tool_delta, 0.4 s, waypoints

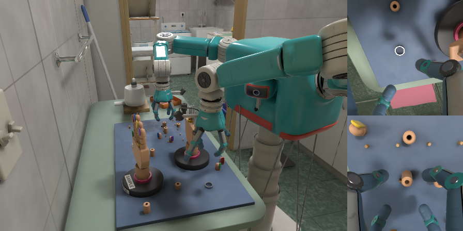R -51 454 1006, 0 100 0, -56 0 -83, 60, tips 0 -37 123, 37 0 123, 0 37 123, -37 0 123. L 97 387 618, 0 100 0, -70 0 72, 41, tips 0 27 123, 96 0 109, 0 -27 123, -96 0 109. Base. Camera 526, -1 41 91, 100 1 0

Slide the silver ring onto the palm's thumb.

R500500500t500499500i500500500m500501500r500500500 L506488572500500507499t500500500i500500500m500500500r500500500 B500500500
